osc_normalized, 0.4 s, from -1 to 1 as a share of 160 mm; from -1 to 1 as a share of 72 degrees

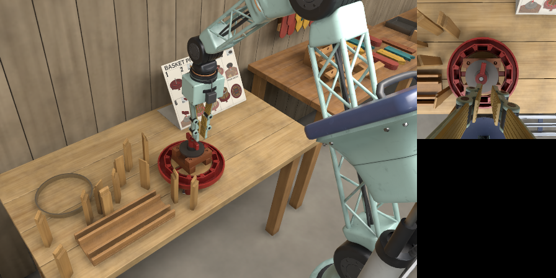R 725 -31 222, 1 0 -100, -15 -99 0, 21. Base. Camera -66 687 1096, 55 -53 -64, -66 -75 6

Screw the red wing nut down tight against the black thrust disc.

[0.121, 0.058, 0.046, 0.000, 0.000, 0.000, 0.44, 0.000, 0.000, 0.000]
